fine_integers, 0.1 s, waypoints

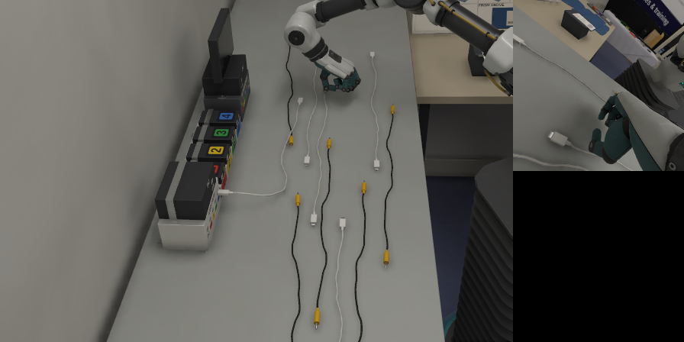R 385 -543 873, 0 -2 -100, -94 34 -1, 9, tips 17 30 106, 18 64 108, 7 44 74, -9 40 66, -21 39 59. Base. Camera 803 941 1815, -9 -78 -62, -98 17 -8
38462,-54318,87325,17920,-25663,221,902,1721,2987,10643,1790,6384,10753,661,4394,7378,-948,4050,6572,-2104,3920,5938,0,0,0

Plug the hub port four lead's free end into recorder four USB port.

38659,-54352,87325,17819,-25734,201,941,1729,2998,10712,1702,6374,10749,659,4398,7392,-950,4057,6566,-2081,3930,5942,-49,-3535,1017
